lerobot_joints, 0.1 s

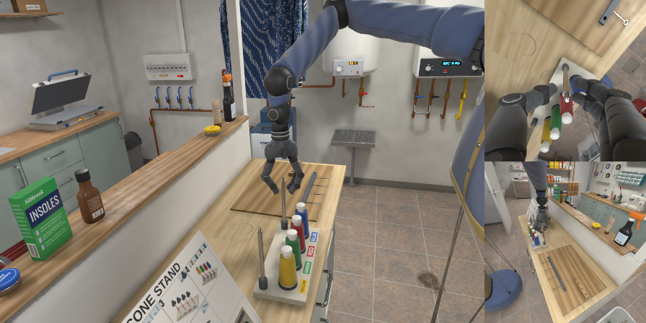R joints 107 41 -124 119 -63 2 -43, 637 -214 1054, -4 4 -100, -89 -46 1, 29, tips 0 -26 177, 15 25 178, -15 24 178. Torso joints 889. Base. Camera 376 784 1600, 35 -85 -39, -94 -35 -7
{"j1.pos": 106.5, "j2.pos": 41.1, "j3.pos": -123.9, "j4.pos": 119.2, "j5.pos": -62.6, "j6.pos": 2.5, "j7.pos": -43.2, "grip.pos": 19, "thumb_x.pos": 0.0, "thumb_y.pos": -26.5, "thumb_z.pos": 176.9, "index_x.pos": 15.2, "index_y.pos": 25.3, "index_z.pos": 177.9, "middle_x.pos": -15.2, "middle_y.pos": 24.4, "middle_z.pos": 178.0, "t1.pos": 889.2, "forward.pos": 0.0, "left.pos": 0.0, "turn_left.pos": 0.0}

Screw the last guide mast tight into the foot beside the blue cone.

{"j1.pos": 107.2, "j2.pos": 40.9, "j3.pos": -125.3, "j4.pos": 116.9, "j5.pos": -61.2, "j6.pos": 7.9, "j7.pos": -67.2, "grip.pos": 19, "thumb_x.pos": 0.0, "thumb_y.pos": -26.5, "thumb_z.pos": 177.0, "index_x.pos": 15.2, "index_y.pos": 25.1, "index_z.pos": 177.8, "middle_x.pos": -15.2, "middle_y.pos": 24.4, "middle_z.pos": 177.8, "t1.pos": 890.0, "forward.pos": 0.0, "left.pos": 0.0, "turn_left.pos": 0.0}
